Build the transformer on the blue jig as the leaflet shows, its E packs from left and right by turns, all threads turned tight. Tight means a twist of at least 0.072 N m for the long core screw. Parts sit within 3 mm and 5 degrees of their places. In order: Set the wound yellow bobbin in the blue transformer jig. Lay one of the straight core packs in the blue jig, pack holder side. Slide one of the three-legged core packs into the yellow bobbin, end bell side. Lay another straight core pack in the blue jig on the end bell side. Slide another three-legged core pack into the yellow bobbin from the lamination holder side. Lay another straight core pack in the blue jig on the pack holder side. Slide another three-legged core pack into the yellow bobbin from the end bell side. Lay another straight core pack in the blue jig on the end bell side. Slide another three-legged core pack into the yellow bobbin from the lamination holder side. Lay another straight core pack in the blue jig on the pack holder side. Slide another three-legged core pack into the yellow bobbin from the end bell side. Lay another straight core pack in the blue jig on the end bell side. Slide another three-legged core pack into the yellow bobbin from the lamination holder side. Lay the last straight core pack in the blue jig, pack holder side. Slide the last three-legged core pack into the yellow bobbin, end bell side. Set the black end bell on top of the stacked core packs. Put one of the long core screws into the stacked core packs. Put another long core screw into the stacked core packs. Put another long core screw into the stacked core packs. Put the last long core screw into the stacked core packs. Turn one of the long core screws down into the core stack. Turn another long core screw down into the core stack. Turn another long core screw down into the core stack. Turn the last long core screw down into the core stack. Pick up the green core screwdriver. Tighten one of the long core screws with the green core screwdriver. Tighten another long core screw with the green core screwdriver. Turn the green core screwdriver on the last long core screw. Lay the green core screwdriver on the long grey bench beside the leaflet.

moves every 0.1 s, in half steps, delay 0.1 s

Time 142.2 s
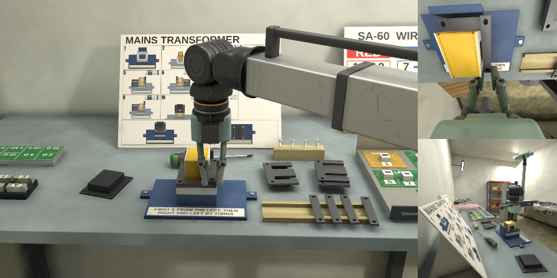C524 R501604443500600500600500494015e519547426

hold
R500500500500500500510
R500500500500500500506
hold
hold
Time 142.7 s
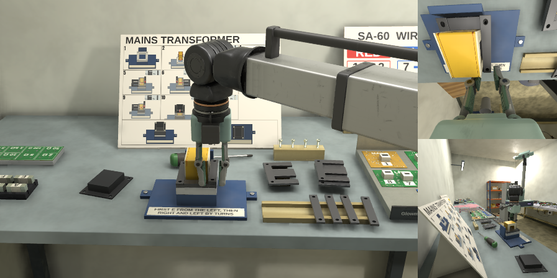C524 R501604443500600500600500494025e519547426

hold
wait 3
R500476500
R501452502500500500514
R507420505500506500500
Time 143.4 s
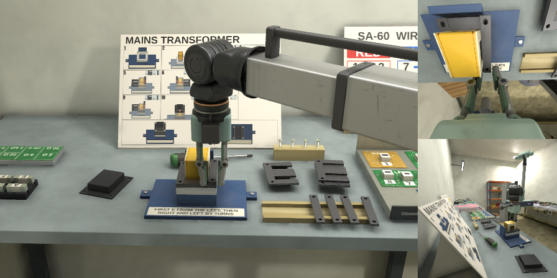C524 R501604443500600500600500494021e519547426

R515406510500516500500
R530424522500536500500
R546454534500554500500
R565490549500576500500
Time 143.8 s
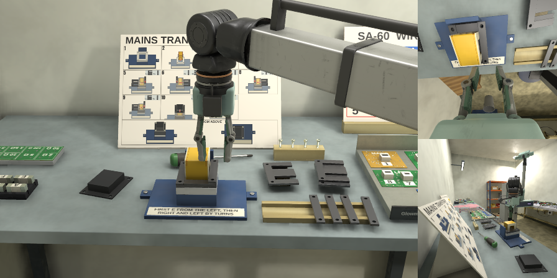C524 R503590445500600500599500486035e520535427

R582514558499594498500
R593540565499606498500
R598558570500612500500
R598576570500614500500
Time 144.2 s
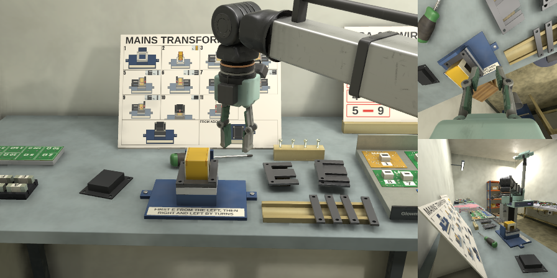C524 R515591454500600500581500441035e531536435

R595586569500610500500
R584586561500598500500
R570574553502584499500
R552554537502562499500
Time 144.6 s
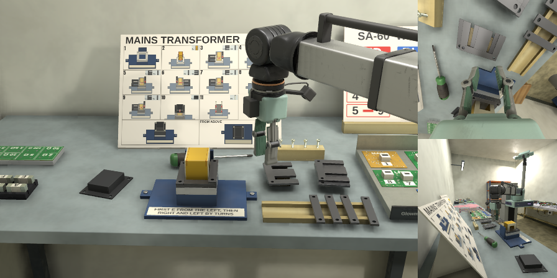C524 R532606466500600499525499403035e547550446

R537538525502542499500
R518520513500522500500
R508510507
hold
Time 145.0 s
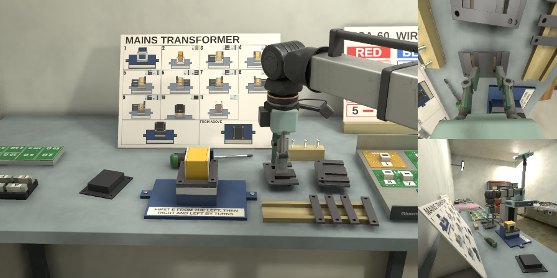C524 R538611470500600500502500400035e551554449

hold
hold
R500506500
R500512500
R500516500
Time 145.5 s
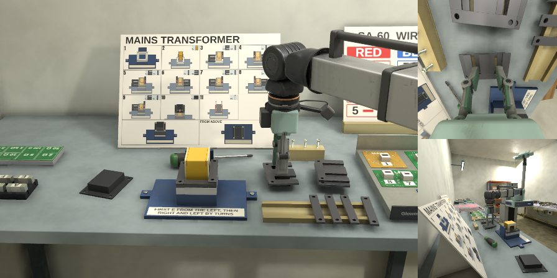C524 R538612471500600500501500400035e551555449

R500516500
R500512500
hold
hold
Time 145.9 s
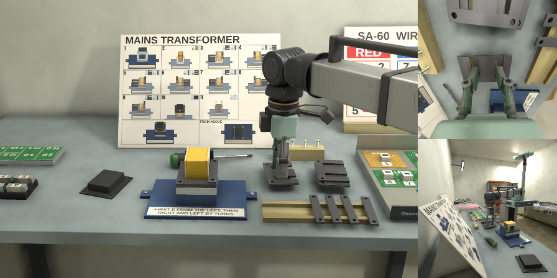C524 R538615471500600500501500400035e551557449

R500500500500500500465
hold
hold
hold
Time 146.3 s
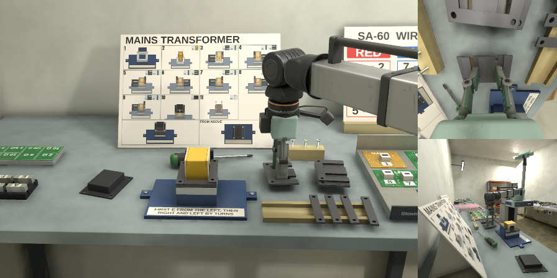C524 R538615471500600500501500400031e551557449

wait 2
R493490499
R484480495
R468456492500502500500
R452436488
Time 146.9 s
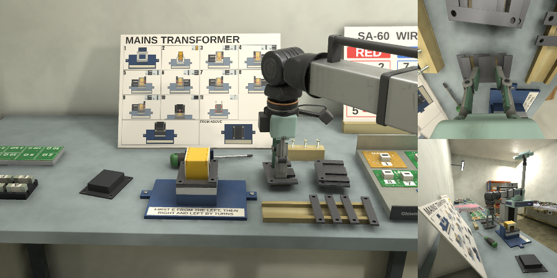C524 R537614471500600500501500400031e550556449

R430414484500502500500
R410402481500502500500
R389400477500504500500
R372410470500504500500
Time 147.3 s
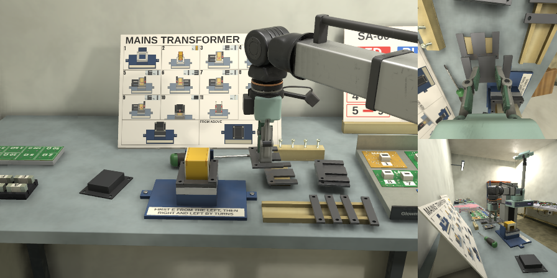C524 R527602468500600500500500400031e541545448

R355432465500506500500
R348452465
R352472467500506500500
R365488469
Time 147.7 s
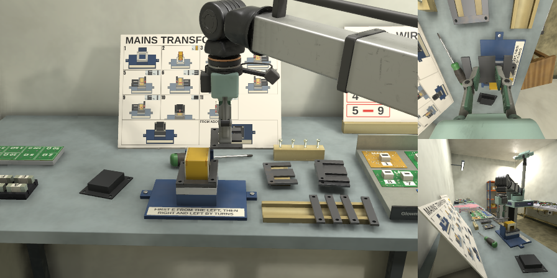C524 R501588462501600500497500400031e515533443

R384504472501504502500
R403518478
R426536481499502503500
R445552487498502501500
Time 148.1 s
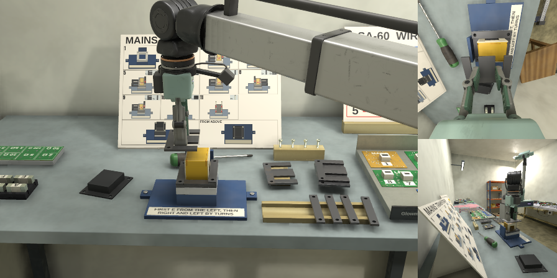C524 R482589458500600500495500400031e499535440

R466564491
R481568494
R492556498
R497540499
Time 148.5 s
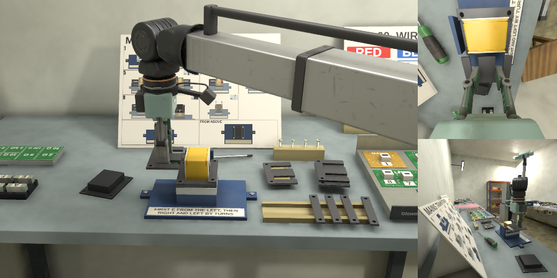C524 R476600457500600500494500400031e495544440

hold
hold
hold
hold
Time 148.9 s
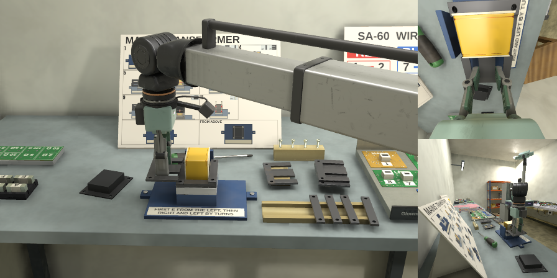C524 R476603457500600500494500400031e494547440

R505500502
R512502500
R518502499
R521500497
R524500498
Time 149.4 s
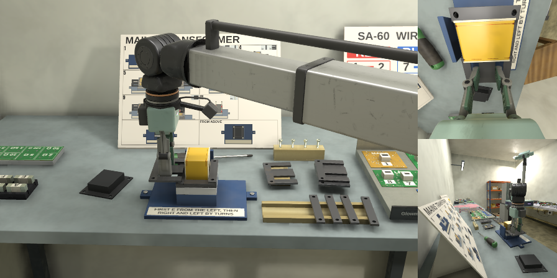C524 R478604457500600500494500400031e497547440

R527498499
R527500499
R524500498
R517500498
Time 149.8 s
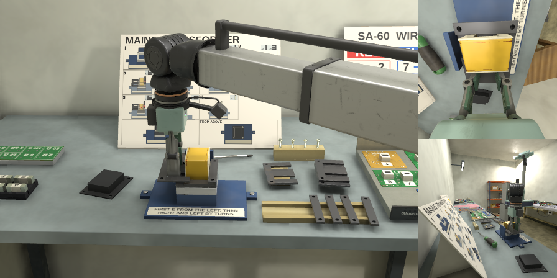C524 R482604456500600500494500400031e500547439

hold
R504500500
hold
hold
hold
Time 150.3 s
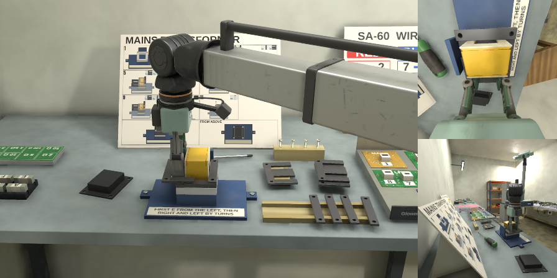C524 R484604456500600500494500400031e502547439

R500500500500502500510
R500500500500502500503
hold
hold
hold
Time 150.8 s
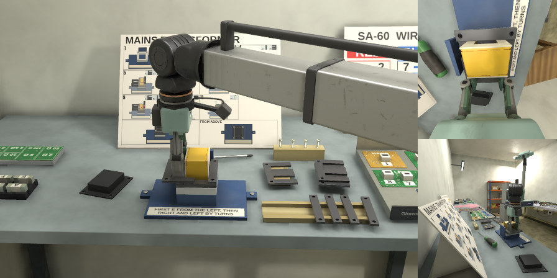C524 R484604456500600500493500400037e502547439

hold
hold
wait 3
R500486500
R497474499
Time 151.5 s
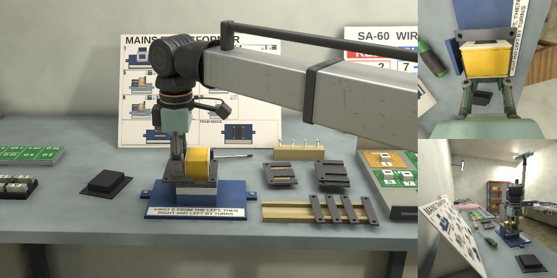C524 R484604456500600500493500400034e502547439

R487468501
R470474500
R447488504
R434502504
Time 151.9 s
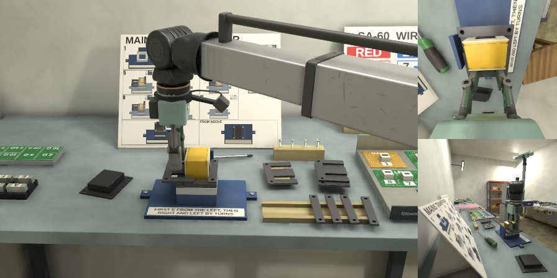C524 R481600456500600500493500400034e498543439

R441520505
R462532502
R491532500
R510522497
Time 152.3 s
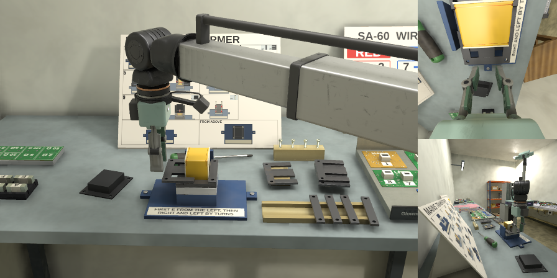C524 R473602457500600500493500400034e491545440

R524512498
R531506499
R534504500
R531502499
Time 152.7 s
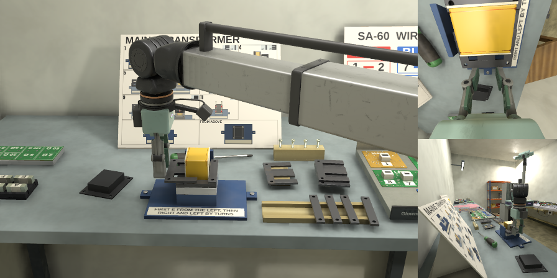C524 R475605457500600500493500400034e494548440

R524500498
R517500498
hold
R504500500
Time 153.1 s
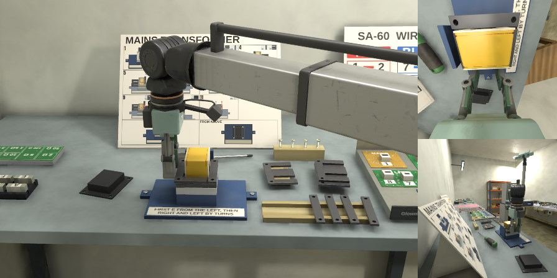C524 R480605456500600500493500400034e498548439

hold
hold
R498464501
R500430500500498500487
R512410493500490500500
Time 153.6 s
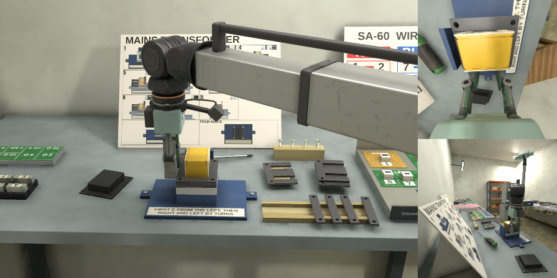C524 R480603457500600500493500400034e499544439

R533418484500478500500
R568446470500456500500
R599472455500436500500
R622494444500422500500
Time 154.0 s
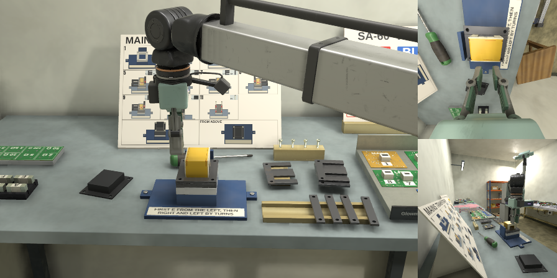C524 R485591454500600500504500400021e503536437

R634506440500414500500
R640520439500410500500
R639534437500408500500
R642552438500408500500
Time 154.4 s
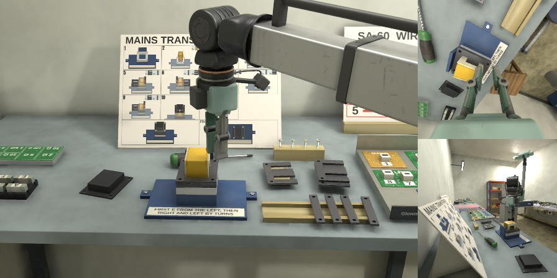C524 R509592444500600500555500416021e529537424

R640564439500408500500
R642574438501408497500
R637576438501410497500
R626570442502418499500
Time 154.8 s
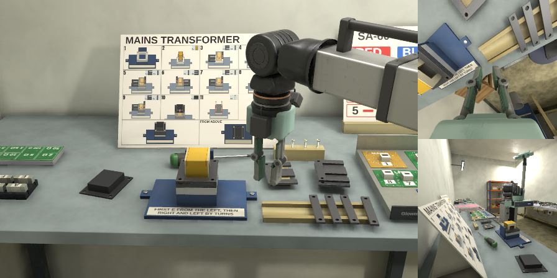C524 R532602434500600500589500455021e551547413

R606558451500430500500
R573544467500452500500
R542528481499472498500
R518516492
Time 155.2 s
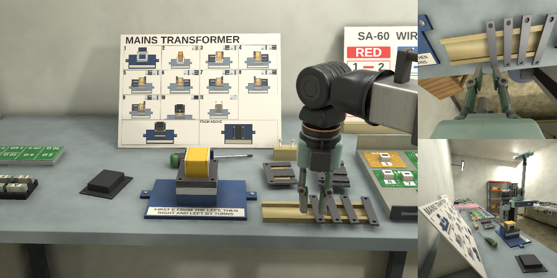C524 R549612426499600500600501490021e564554406

hold
R502502499500498500500
hold
R500500500
hold
